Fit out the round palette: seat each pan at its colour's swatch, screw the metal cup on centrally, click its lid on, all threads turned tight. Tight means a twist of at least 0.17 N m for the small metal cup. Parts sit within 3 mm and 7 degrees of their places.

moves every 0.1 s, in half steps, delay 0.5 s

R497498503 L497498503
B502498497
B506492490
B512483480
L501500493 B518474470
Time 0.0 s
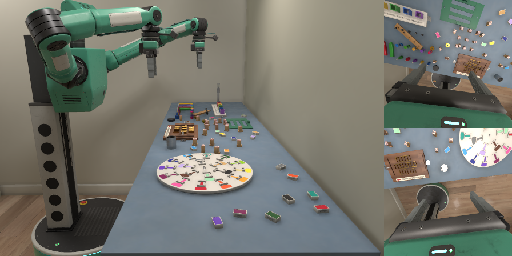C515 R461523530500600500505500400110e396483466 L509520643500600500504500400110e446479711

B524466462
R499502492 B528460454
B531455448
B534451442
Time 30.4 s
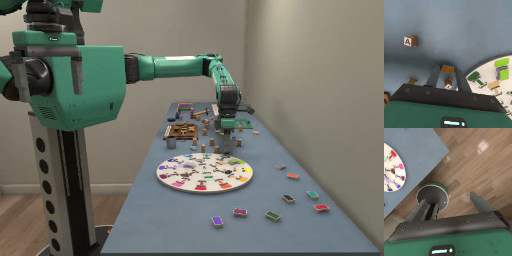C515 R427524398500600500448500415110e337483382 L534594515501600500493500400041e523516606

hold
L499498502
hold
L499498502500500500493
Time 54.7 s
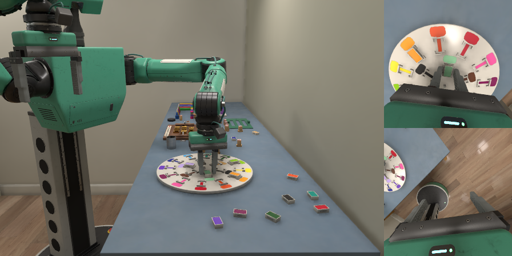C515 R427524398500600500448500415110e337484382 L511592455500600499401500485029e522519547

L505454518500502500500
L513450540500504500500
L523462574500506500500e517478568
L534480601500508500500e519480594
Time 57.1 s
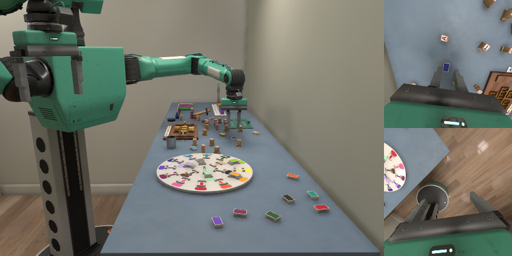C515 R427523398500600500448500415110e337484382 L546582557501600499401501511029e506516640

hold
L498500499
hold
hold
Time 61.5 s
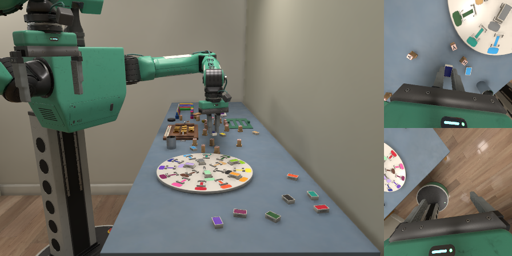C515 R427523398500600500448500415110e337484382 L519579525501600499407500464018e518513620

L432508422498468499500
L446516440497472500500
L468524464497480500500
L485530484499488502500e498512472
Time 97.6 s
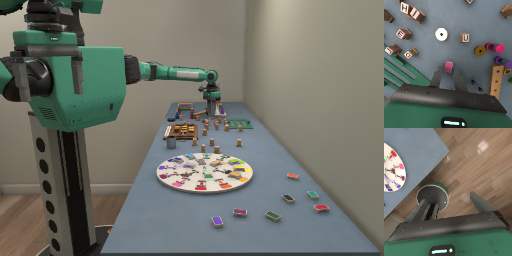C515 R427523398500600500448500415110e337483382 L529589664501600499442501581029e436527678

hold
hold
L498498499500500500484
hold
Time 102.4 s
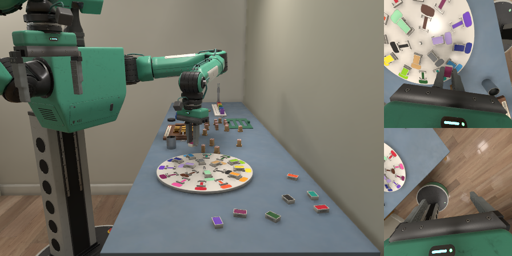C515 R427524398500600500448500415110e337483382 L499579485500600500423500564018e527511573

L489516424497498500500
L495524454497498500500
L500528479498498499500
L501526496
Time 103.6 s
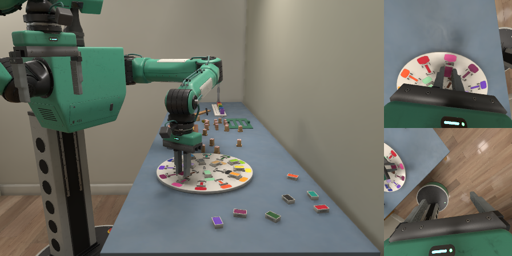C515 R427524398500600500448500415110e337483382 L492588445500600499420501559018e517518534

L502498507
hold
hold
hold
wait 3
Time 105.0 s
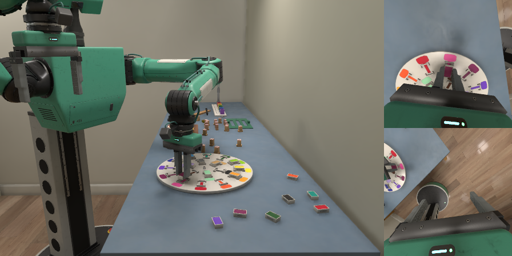C515 R427524398500600500448500415110e337483382 L492589445500600499420501559018e517519535

hold
hold
hold
hold
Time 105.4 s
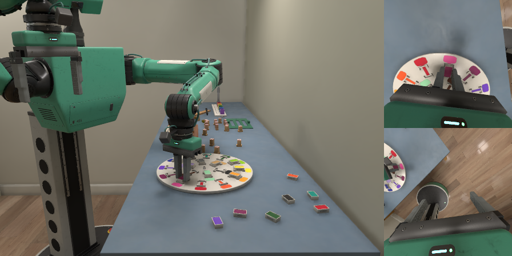C515 R427524398500600500448500415110e337483382 L492592445500600499420500559025e517521535

L497484503
L499466502
L500444503500498500500e500466503
L500424506
L499400507500498500500
L499384510500496500500
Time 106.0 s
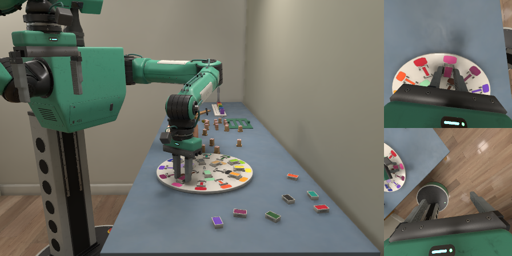C515 R427524398500600500448500415110e337483382 L492592445500600499420500559029e517521535

L501378520500494500500e500436516
L504382535e502434528
L507400562500496500500
L509426587502496501500
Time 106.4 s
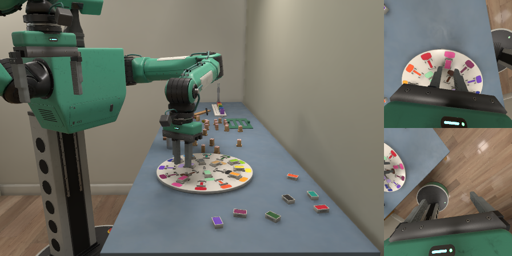C515 R427524398500600500448500415110e337484382 L492574446500600499419500558029e517511536

L512458608502496501500
L511486621500496500500e526496607
L512500627500494500500e521500616
L512502627e514506618
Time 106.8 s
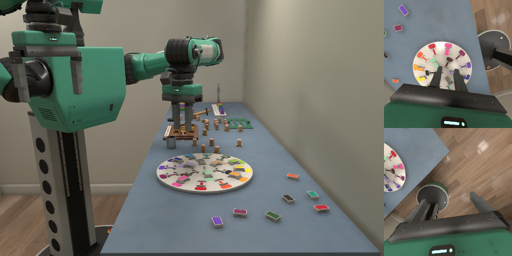C515 R426524398500600500448500415110e337484382 L493550454500600499417501556029e518498545

L513502628504496501500e507510620
L513500628504496501500e498512621
L513500628502496501500e490520627
L512500627500496500500e480522629
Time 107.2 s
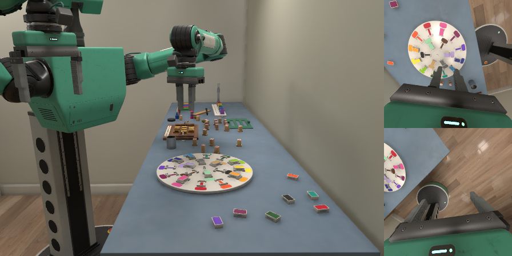C515 R427523398500600500448500415110e337483382 L495544475500600498415501553029e523496562

L512502627502496501500e471522628
L511500621502496501500e462522623
L509500606502496501500
L508500589502496501500
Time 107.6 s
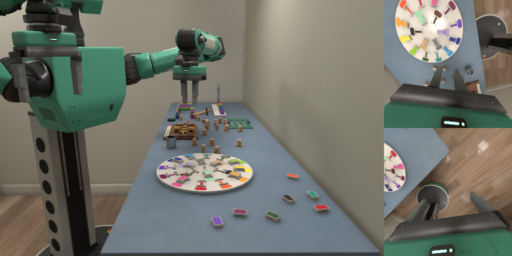C515 R427524398500600500448500415110e337484382 L499544506500600499413501550029e523498596

L506502566
L503502545
L502500531
L502498523501498498500
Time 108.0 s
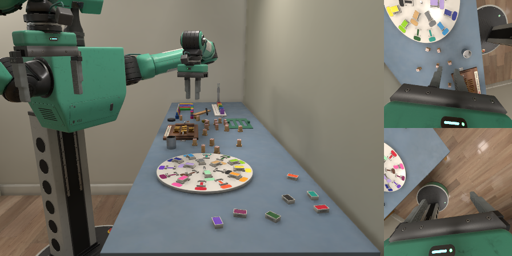C515 R427523398500600500448500415110e337483382 L501544530500600499412501547029e517502618

L500498516
L499498510500500500500
hold
hold
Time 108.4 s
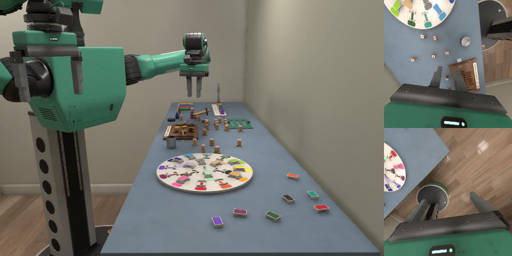C515 R427523398500600500448500415110e337483382 L502545543500600500411500546029e509506634

hold
hold
hold
L497500500
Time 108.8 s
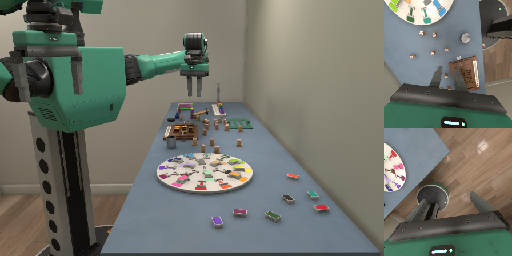C515 R427524398500600500448500415110e337483382 L502544546500600500411500546029e507507637

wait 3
B500498502
B501494509
B502488519
B502481530
B503475539
B505470548
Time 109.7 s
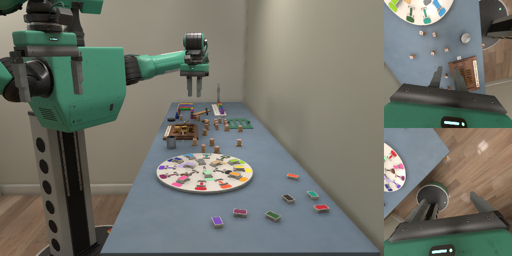C515 R427523398500600500448500415110e337483382 L502545546500600500411500546029e507507637

B506465556
B506461563
B507457568
B508454572
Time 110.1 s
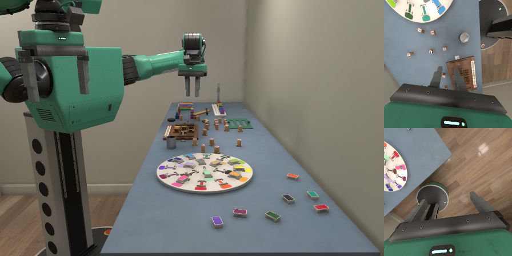C515 R434523396500600500454500411110e347483372 L499545549500600500408500539029e494507640

B508453575
B509452577
B509452578
B508452577
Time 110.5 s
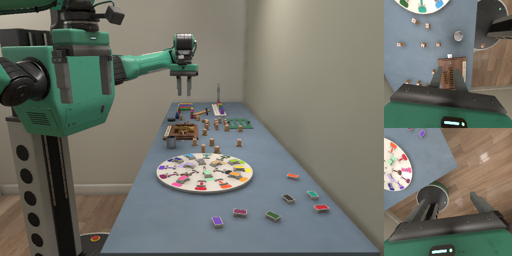C515 R449523393500600500468500405110e365483357 L490545554500600500403500525029e474507644

B508453575
B508456571
B507460565
B506463559
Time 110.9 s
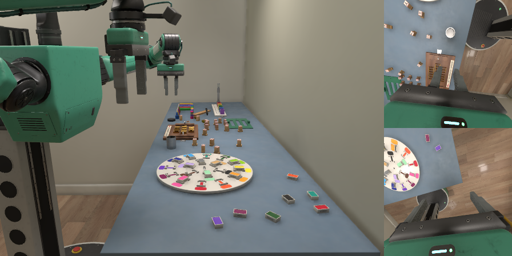C515 R476523393500600500494500400110e409483335 L474545559500600500400500499029e431507641

B505468552
B504473544
B503478534
B502484524
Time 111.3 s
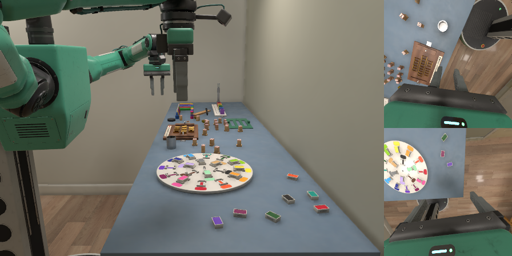C515 R499524399500600500517500401110e446483328 L459544560500600500403500476029e400507631

B501491514
hold
hold
hold
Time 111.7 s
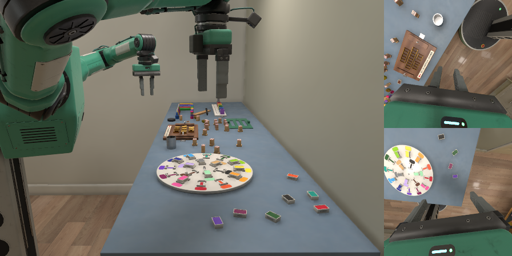C515 R512524406500600500530500405110e465483327 L450545559500600500407500463029e384507623

hold
hold
hold
hold
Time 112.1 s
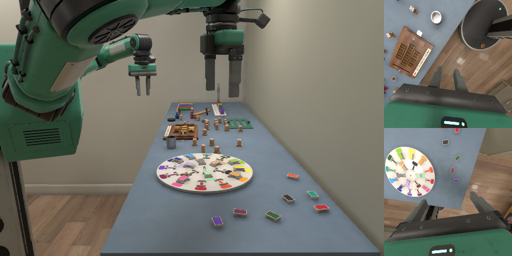C515 R516524408500600500535500406110e473483328 L447545558500600500409500458029e378507619

hold
R508508499500500500460
R520518499500502500460
R535534499500504500460
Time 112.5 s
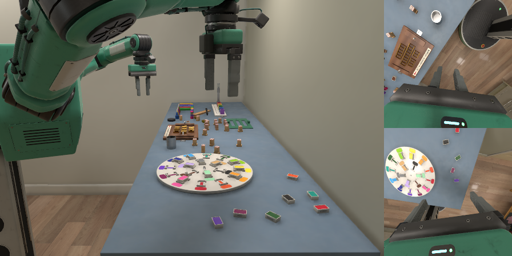C515 R516524408500600500535500406110e473483328 L447545559500600500409500458029e378507619

R549546498500506500460
R565560498500506500468
R578572499501506498500e538522523
R584578499500508497500e544532525
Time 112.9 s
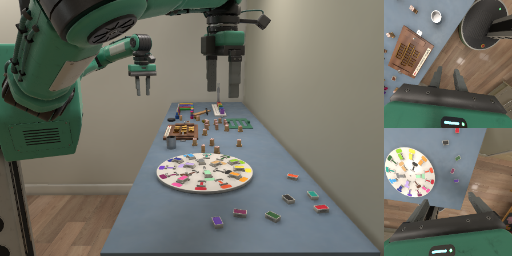C515 R517525408500600500534500406091e473484328 L447545559500600500409500458029e378507619

R585578497500508497500e547534531
R586580498501508498500e546528535
R586580498501508498500
R586580498500508497500
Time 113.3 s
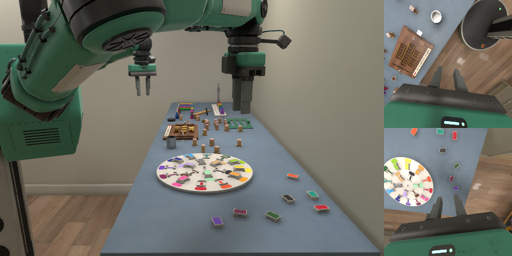C515 R530537408499600500530500405029e478486331 L447545559500600500409500458029e378507619

R585578500500508497500
R582576500500508497500
R578574499501508498500
R567564500501506498500e541526554
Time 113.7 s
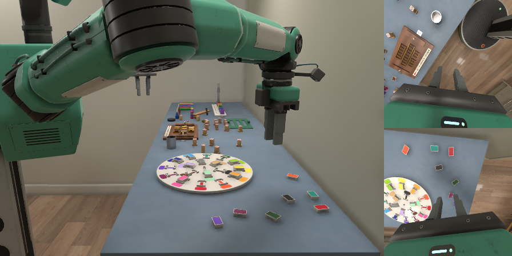C515 R550555408499600500524500403029e488492337 L447545559500600500409500458029e378507619

R550550501500504497500e532520546
R531536501500504497500
R517528499
R508520499
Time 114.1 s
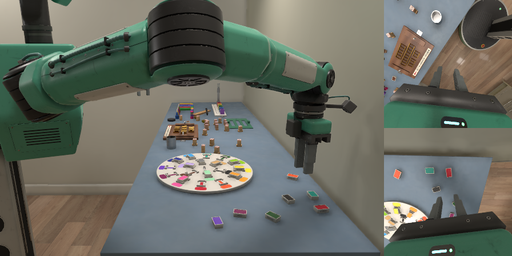C515 R568573407500600500519500402029e498498347 L447545559500600500409500458029e378507619

R500516500
R497510500
R497506500
hold
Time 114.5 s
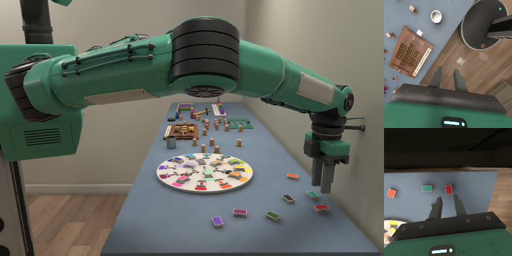C515 R578584407500600500515500401029e504503356 L447545559500600500409500458029e378507619

hold
hold
hold
hold
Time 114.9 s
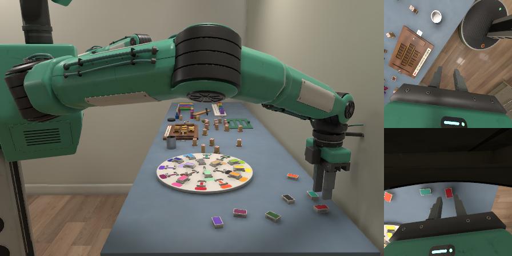C515 R579587407500600500515500401029e505505357 L447545559500600500409500458029e378507619

R497496500
R496496499
hold
hold
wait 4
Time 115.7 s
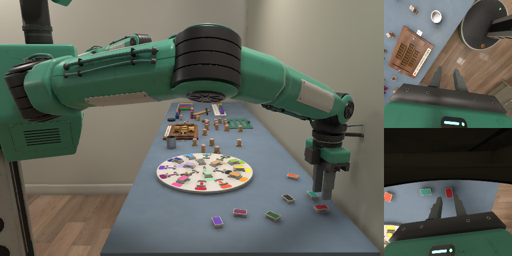C515 R579587407500600500515500401029e505505357 L447545559500600500409500458029e378507619

R500512497
R502526494
R502532494
R501530498
R499522502
R497512500
R496506499
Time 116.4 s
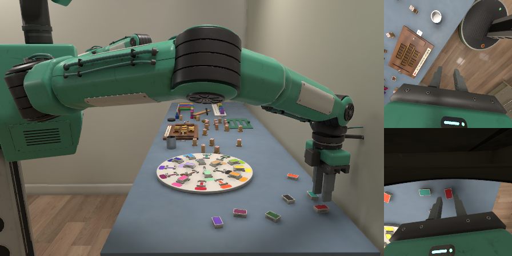C515 R579589407500600500515500401029e505506357 L447545559500600500409500458029e378507619

hold
hold
R500498500500500500485
hold
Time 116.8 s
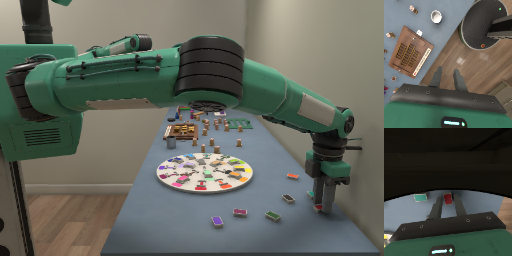C515 R580596407500600500515500401029e506509358 L447545559500600500409500458029e378507619

hold
hold
hold
R497496500501500498493
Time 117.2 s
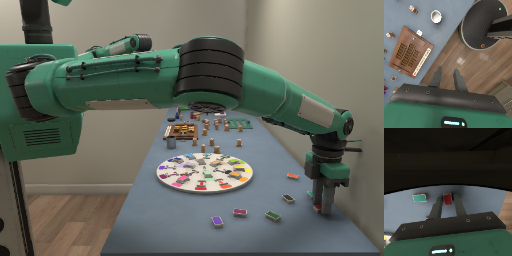C515 R579596407500600500515500401029e506509358 L447545559500600500409500458029e378507619

R497496500501500498504
R498498499
hold
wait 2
R497482500
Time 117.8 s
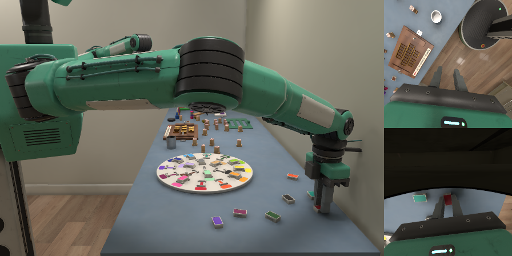C515 R579596407501600500515500401019e506509358 L447545559500600500409500458029e378507619

R497466500500502500500
R494446500500506500500e499474502
R486432504500514500500
R456440517500536500500
R424462532500556503500
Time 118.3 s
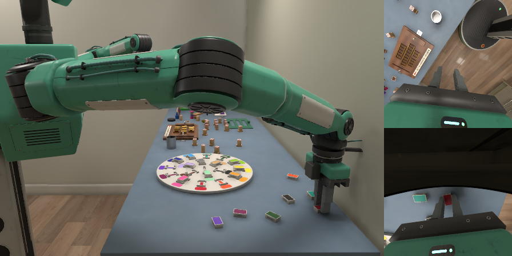C515 R580596407501600500515500401019e506509358 L447545559500600500409500458029e378507619

R408480542500564503500e481494470
R401492544499564502500
R401498544500566500500
R402500545502566501500
